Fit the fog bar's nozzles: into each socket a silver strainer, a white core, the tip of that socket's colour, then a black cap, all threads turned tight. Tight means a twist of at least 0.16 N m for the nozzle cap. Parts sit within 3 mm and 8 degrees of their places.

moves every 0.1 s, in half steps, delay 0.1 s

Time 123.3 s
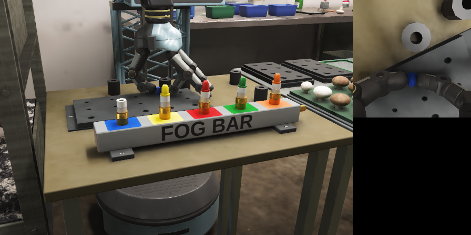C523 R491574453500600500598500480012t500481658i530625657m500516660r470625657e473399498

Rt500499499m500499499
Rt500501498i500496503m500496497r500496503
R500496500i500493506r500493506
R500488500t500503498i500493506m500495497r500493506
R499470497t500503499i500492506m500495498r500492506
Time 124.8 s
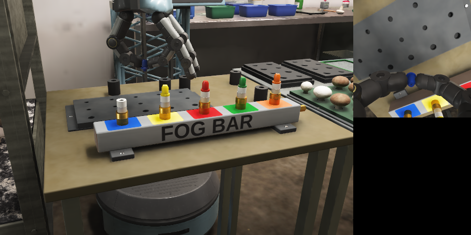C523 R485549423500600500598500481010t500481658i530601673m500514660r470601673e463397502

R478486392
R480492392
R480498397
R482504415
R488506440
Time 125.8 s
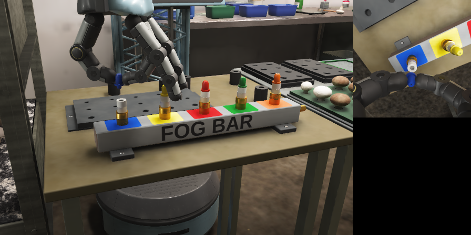C523 R478547388500600500598500482010t500481658i530600673m500514660r470601673e461418486

R502508501499500497500
R502516501498500495500
R501524503
R501522503499500497500
R502520501
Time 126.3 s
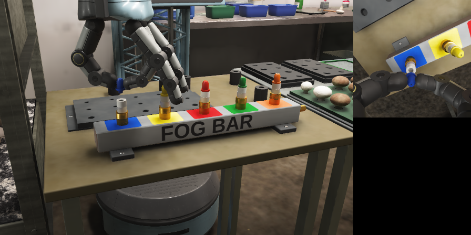C523 R479550388502600499598498482010t500481658i530600673m500514660r470601673e459419486

R500516500
R498512499
R500508500t500502499m500496498
R500504500t500501500m500499500
R500504500t500499500m500501500
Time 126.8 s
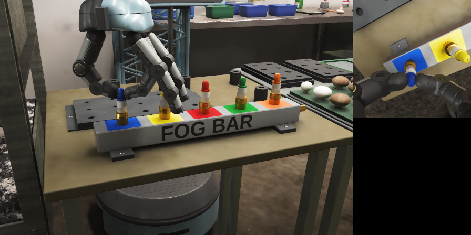C523 R479553388502600499598497482010t500481658i530600673m500514660r470601673e459421485

hold
Rt500498500m500501500
Rt500498500m500502500
Rt500496500m500503500
Ri500506497m500505500r500506497
Rt500498500i500514491r500514491
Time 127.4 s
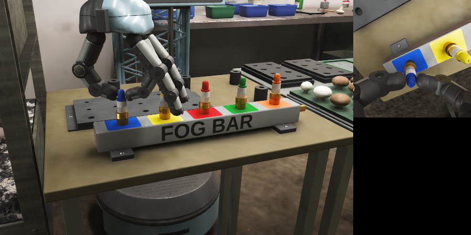C523 R479554388502600499598497482014t500479658i530600673m500516660r470601673e459421485

Ri500516490r500516490
R500492500t500499500i500516489m500502500r500516489
R500482500t500496500i500511492m500505499r500511492
R499464508500498500500t500492500i500508494m500508499r500508494
R496446522500492500500t500489501m500511500
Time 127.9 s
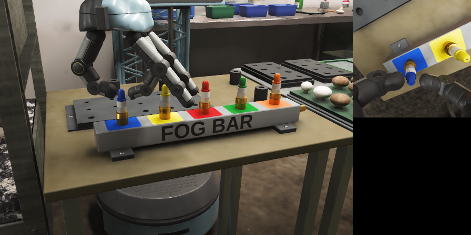C523 R479553388502600499598497482022t500476658i530620661m500521660r470620661e459420485

R490440543502486501500t500488502m500512502
R483448568501478503500t500488507i500501499m500512507r500501499
R482466583501474503500t500490508i500502498m500510509r500502498
R481478587501474503500
R485490571501478503500
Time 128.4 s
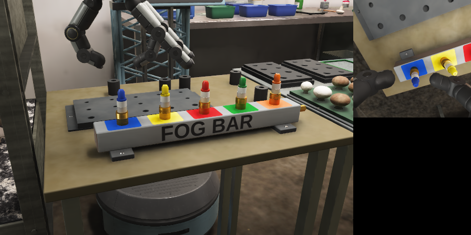C523 R476541400501600499600499496054t500461663i530623659m500538666r470623659e456406496

R489502547501486503500i500503497r500503497
R495508526t500499501e488494510
Rt500500499e491502501
hold
Rt500500499
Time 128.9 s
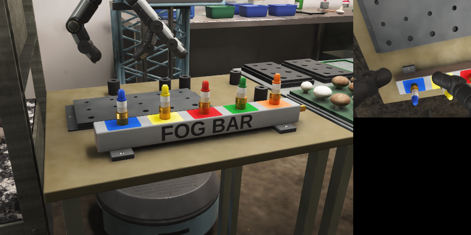C523 R473540411500600500600500506061t500457668i530622659m500541669r470622659e453400502

hold
hold
Rt500493505i500499501m500507504r500499501
R500500500t500477511i500488509m500522510r500488509
Rt500465511i500476515m500536510r500476515
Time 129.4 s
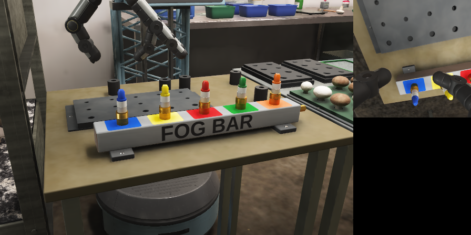C523 R473540411500600500600500506067t500454669i530621660m500544672r470621660e453400502

Rt500458505i500476515m500536506r500476515
Ri500479511m500529500r500479511
hold
Rt500493498m500507498
hold
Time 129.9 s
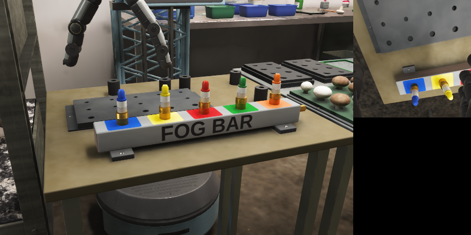C523 R473540411500600500600500506153t500410677i530592678m500590679r470592678e453400502

Rt500500499i500497500m500499499r500497500
R499500504500498500500t500504500i500494500m500496500r500494500
R499502508t500508500i500491500m500492500r500491500
R496506518500496500500t500510500i500490500m500490500r500490500
R495508526500494500500t500511500i500490500m500489500r500490500
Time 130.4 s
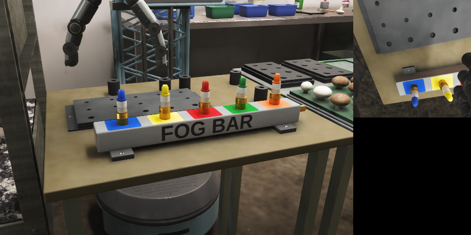C523 R473541412500600500600500507146t500414676i530583678m500584678r470583679e453400502

R491510537500490500500t500509500i500490500m500490500r500490500
R490512543500488500500t500507500i500489500m500489500r500490500
R488514551500484500500t500506500i500489500m500489500r500490500
R489514553500480500500t500506500i500489500m500489500r500489500
R486514557500478500500t500507500i500489500m500489500r500489500
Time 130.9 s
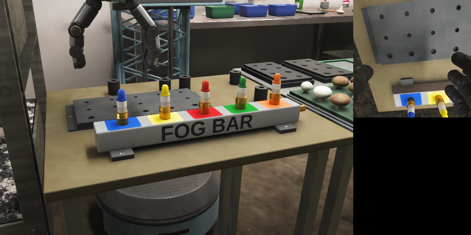C523 R471544422500600499598500518118t500426677i530567678m500567678r470568679e451397506

R488514555501478498500t500508500i500489500m500489500r500489500
R488514555503476499500t500508499i500489500m500488500r500489500
R488514555502476501500t500509499i500489500m500488500r500489500
R486514557500476500500t500509500i500489500m500488500r500489500
R488514555500474500500t500510500i500488500m500488500r500489500
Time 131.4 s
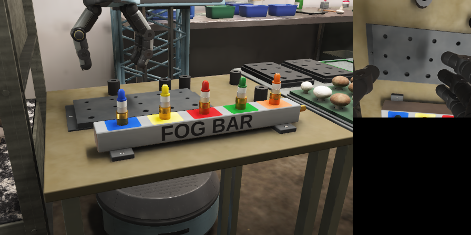C523 R467547436500600500593500538091t500437676i530551678m500550678r470552678e446393512

R488514555500474500500t500510500i500488500m500488500r500488500
R488516555502474501500t500510500i500488500m500488500r500488500
R488516555502476501500t500510500i500489500m500489500r500488500
R486516555500476500500t500511500i500494500m500495500r500494500
R487518553500478500500t500512500i500495500m500496500r500495500
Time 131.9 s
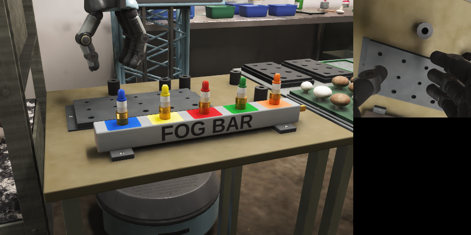C523 R464551450500600500582500557061t500450676i530534678m500533678r470535679e443390518

R486518555500480500500t500512500
R490520550501482498500t500512500
R490522545501486498500t500502499i500498499m500498499r500497499
R491522535502490501500t500501500i500500499m500499500r500499500
R495520526502492501500t500503500m500500499
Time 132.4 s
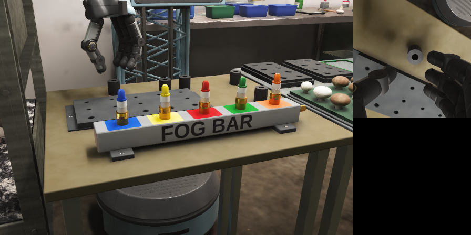C523 R461557463500600500572500569045t500463676i530531678m500531678r470531678e440389522

R499516515t500503500i500499500m500499500r500499500
R499512508500498500500t500506499i500498500m500498500r500498499
Rt500502500i500500501m500501501r500500499
Rt500502500r500501500
hold
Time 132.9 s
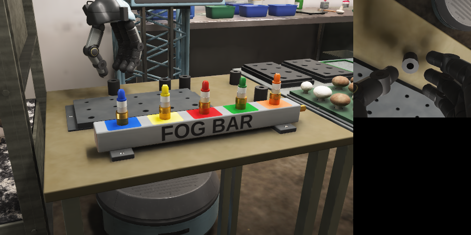C523 R461560466500600500570500572041t500466676i530530678m500530678r470530678e440390520

Rm500501500
hold
R498506499
R496518499
R494530498
R497536497
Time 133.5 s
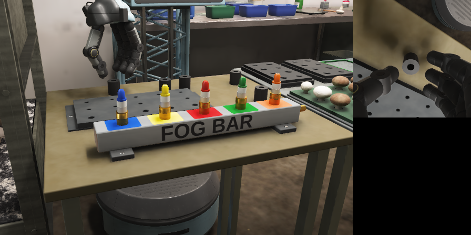C523 R460561465500600500570500572041t500467676i530531678m500531678r470531678e440391519

R498534499
R500526500500498500500
R499518502t500503500i500496500m500496500r500497500
R500510500t500505500i500494500m500494500r500495500
Rt500505500
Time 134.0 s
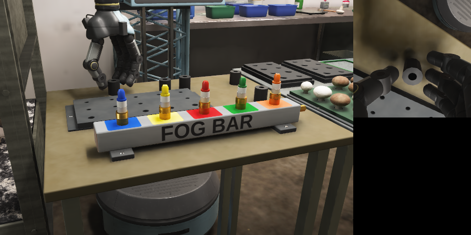C523 R459569465500600500569500572041t500467676i530530678m500531678r470531678e440395514

Rt500505500i500494500m500494500r500495500
Rt500505500i500495500m500495500r500495500
Rt500501500i500499500m500499500r500499500
Rt500508497i500496498m500495498r500497499
Rt500516494i500493497m500490497r500494498
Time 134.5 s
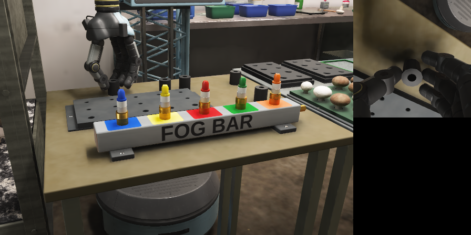C523 R460569465500600500569500572030t500472676i530522678m500525679r470524678e440396513

R500492500t500520492i500490496m500488496r500491497
R501482498m500486495
R504468484500496500500t500515495i500494499m500482494r500494498
R509460465500490500500t500511497i500498500m500479494r500497500
R513456436500482500500t500509497m500480494r500499500
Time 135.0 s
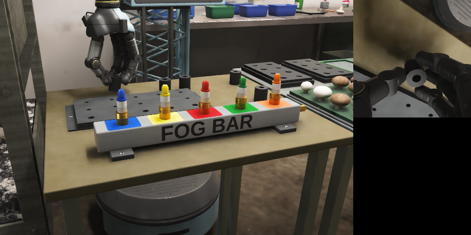C523 R460566464500600500569500573026t500480673i530513675m500529679r470515675e439394515

R518456415500474500500t500508498i500501501m500483496r500501501
R522456404500468500500t500506499i500502501m500485496r500502501
R524458400500462500500t500504499i500503501m500486496r500503501
R524460400497460501500t500503499i500504501m500488496r500504501
R524464400497458501500t500502499i500504501m500489497r500504501
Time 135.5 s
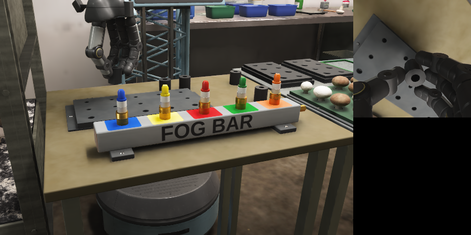C523 R465554444500600501550499587027t500478675i530513676m500528679r470515676e435397514

R524464400498456499500t500501499r500504501
R524464400500456500500t500503500m500488497r500502501e486548463
R523466398499456502500t500506498i500499500m500487496r500499500
R525468398497458501500t500510497i500498500r500498499
R525468398497460501500
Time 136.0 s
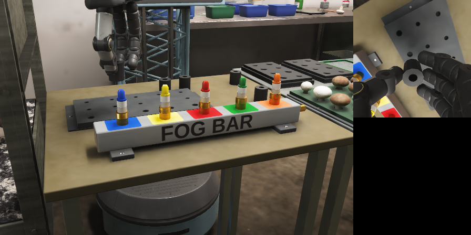C523 R471545419500600501513499599028t500475676i530517676m500525679r470520677e433408505

R525470398498464499500
R524474400498470499500t500508498m500488497
R523478408498474499500t500507498i500501500m500489497
R517486432497482501500t500506498m500490497
R510496457497490501500r500501501
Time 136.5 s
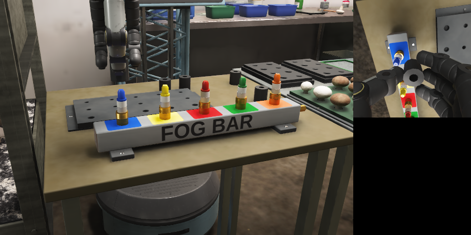C523 R477538394501600501483499599027t500476675i530515676m500526679r470518676e437422492

R505500481t500505499m500489497
R500500494
hold
Ri500501500m500490497
Rt500505498m500491497r500501500
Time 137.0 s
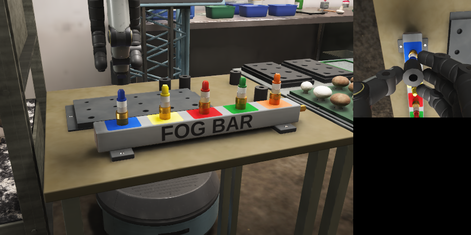C523 R478538388500600500479500598028t500475676i530516676m500526679r470519677e439425489

R498504499502500501500t500504499i500502501m500492498
R498514499504500501500
R498524499506500502500t500505498m500490497
R498530499
R498530499503500499500i500499500e496526488
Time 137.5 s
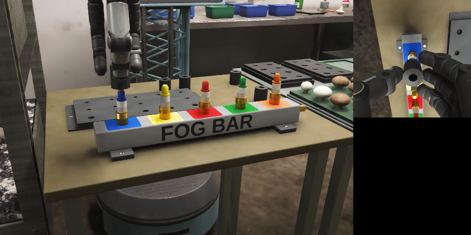C523 R478540388499600502479498598028t500475676i530518677m500526679r470520677e440427488

R500532500t500506498e493524491
R500530500500500500500t500507498i500498499m500489497r500499500e495520492
R502526501t500508498r500498500
R502522501
R498518499r500499500
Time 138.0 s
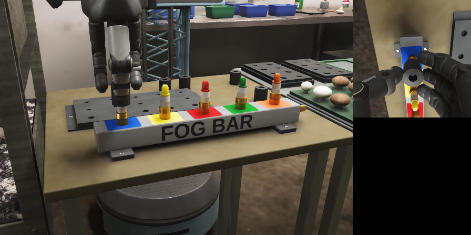C523 R478548388500600503479497598028t500475676i530516677m500526679r470519677e439433485

R500514500
R500510500t500506498i500501500m500490497r500501500
R500506500t500505499m500491498
Rt500504499i500501501
R500500500r500501500
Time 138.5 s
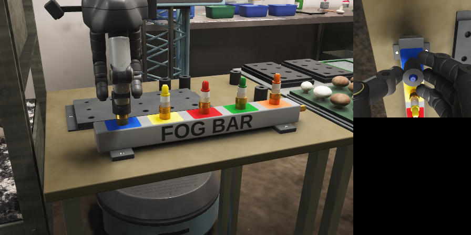C523 R478551388499600503479497598028t500475676i530517676m500526679r470519677e439434485

Rm500490497
Rm500491497
R500500500500504500500t500504499i500501500r500501500
R499500502500526500500t500503499m500492498
R499500502500552500500
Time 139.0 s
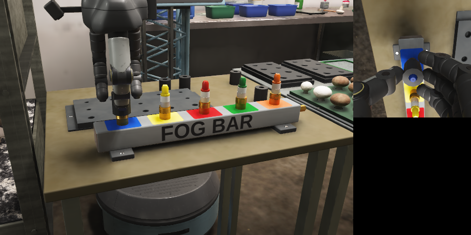C523 R478552388499600503479497598028t500475676i530517677m500526679r470519677e439434485

R499498502500576500500t500504499m500491497
R499498502501590498500t500505498m500490497
R499500502499598497500t500506498i500499500r500499500
R499500502498600499500t500507498
R499500502500598500500i500498499
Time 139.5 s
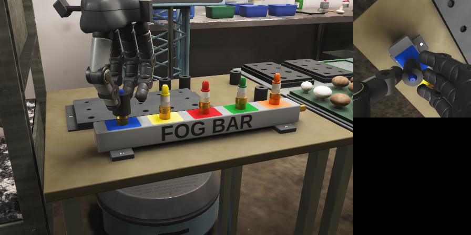C523 R478552388502600503542497590028t500474676i530518677m500525679r470520677e444430485

R499500502500598500500m500490497r500499500e525480501
R499500502500600500500
R499500502500600500500
R501500503500598500500
R499500502500598500500t500506498i500501500m500491497
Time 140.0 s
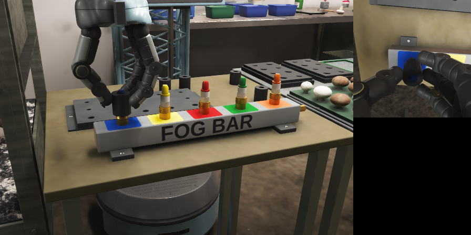C523 R478552388503600500597497526027t500475676i530516677m500525679r470519677e451423486

R499502502500598500500r500501500
R500502500500600500500m500491498
R500502500500600500500m500490497
R499502502502598501500t500506498i500499500m500489497r500499500
R499502502502600501500t500507498
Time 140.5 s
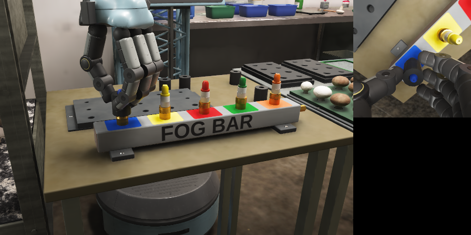C523 R478552388502600498582498443028t500475676i530517677m500526679r470519677e462418486

R497502501500602500500m500488497
R497502501500602500500
R497502501500602500500m500490497e542498496
R497502501502604501500t500506499
R496502500502604501500t500505499
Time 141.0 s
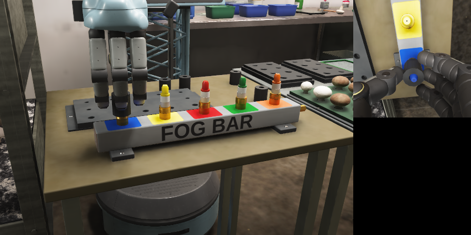C523 R478551388500600498508498400027t500475676i530516676m500526679r470518677e474416485

R496504500502604501500i500501501m500490498r500501500
R495504502500604500500t500504499m500491498
R495504502500604500500
R495504502500604500500t500504499i500501500m500492498r500501500
R495504502502604501500t500504499
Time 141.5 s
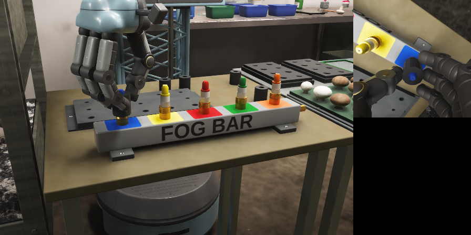C523 R478551388499600499426499433028t500474676i530517677m500525679r470519677e486417484

R496504500502604501500
R496506499499604502500t500506498
R496506499499604502500t500508498i500499500
R494504498499604502500t500510498r500499500e536512496
R492506497500604500500t500511497i500498499m500494498
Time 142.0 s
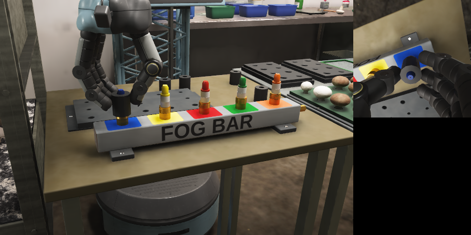C523 R478551388500600500401500517027t500472676i530518677m500522678r470520677e497419484

R490506498499602502500
R489506500501600503500
R489506500501600503500t500510497
R487506501499600502500
R487506501499600502500
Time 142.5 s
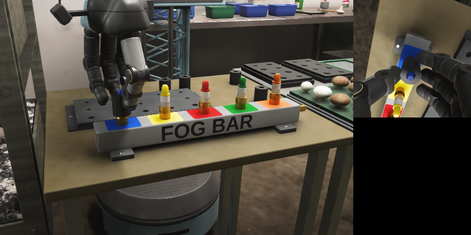C523 R480551388500600500450500587027t500472676i530516676m500522678r470519677e506422483

R484506503501592503500
R488506504502578501500m500495499
R492504505502550501500t500504499m500497499
R494502504502522501500t500499500m500499500
Rt500498500i500501500m500501500r500501500
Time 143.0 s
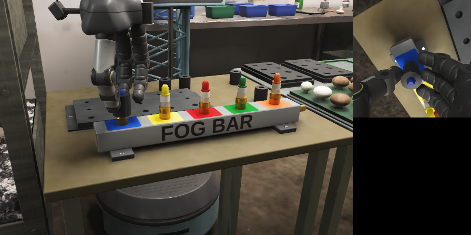C523 R478551388500600500520500598027t500473676i530516676m500523678r470519677e513426482

R499500504500500500500t500498500
R503500503t500498500i500502500m500502500r500502500
Rt500497500i500503500m500503500r500503500
Rt500494500i500508501m500506500r500508501
R498500499t500494500i500511501r500508501
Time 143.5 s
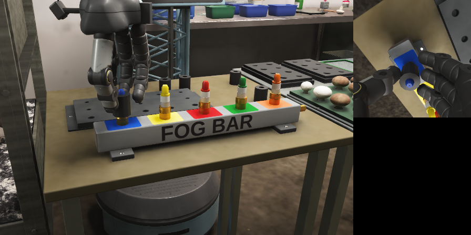C523 R478551388500600500522500598032t500470676i530518676m500525678r470520677e514426482

Rt500497500r500507501
R498500499500498500500t500501499i500506501
R503498497500482500500i500503501r500503500
R509494493500458500500
R509490493500432500500
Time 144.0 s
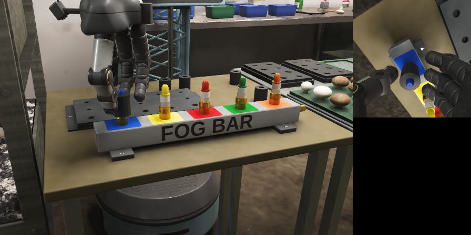C523 R478551388500600500518500598040t500466676i530529678m500530678r470529678e513426482

R506494496500412500500t500501500i500501500
R503496499500404500500
R500498500501402498500
R499498502501402498500
R499500502501400498500
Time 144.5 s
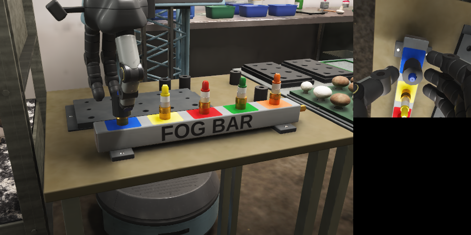C523 R479550387500600500447500585039t500467676i530530678m500530678r470530678e506422483

R502498501500398500500
R502498501500398500500
R500500500500398500500
R500500500501398498500
R500500500501398498500
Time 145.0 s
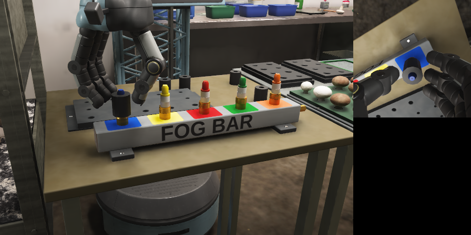C523 R479550387499600500401499513039t500468676i530530678m500530678r470530678e497419483

R499498502501398498500
R499500502500398500500
R500500500500398500500
R500500500500398500500
R500498500501398498500
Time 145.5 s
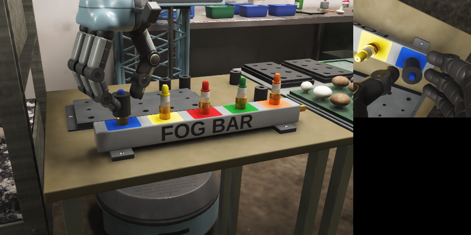C523 R479550387499600500428500431039t500468676i530530678m500530678r470530678e486417484

R500498500501398498500
R500500500500398500500
R500500500500398500500
R500500500500398500500
R500500500500398500500
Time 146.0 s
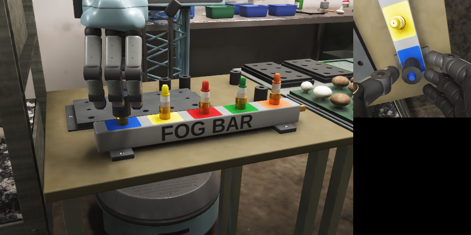C523 R478550387500600500509500400039t500468676i530530678m500530678r470530678e475417484

R500500500500398500500e450508503
R500500500500398500500
R498498499500398500500
R500498500500398500500
R502498501500400500500
